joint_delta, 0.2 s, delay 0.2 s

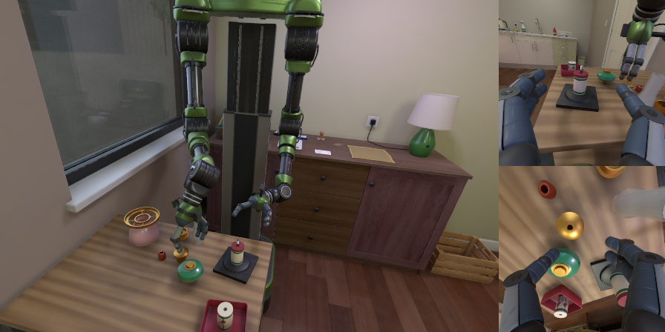R joints -23 13 76 -33 -65 -121, 567 -73 851, -1 0 -100, -88 47 1, 68, tips 0 -43 145, 12 42 146, -12 42 146. L joints -1 -22 74 118 -59 -46, 426 107 876, 98 -18 0, -18 -98 0, 105, tips 0 62 146, 12 -61 147, -12 -61 147. Torso joints 736. Base. Camera 1175 179 1420, -91 -11 -41, -14 99 6

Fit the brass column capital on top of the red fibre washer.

R536495478491523517501t500500500i500500500m500500500 L500500500500500500501t500500500i500500500m500500500 B500500500
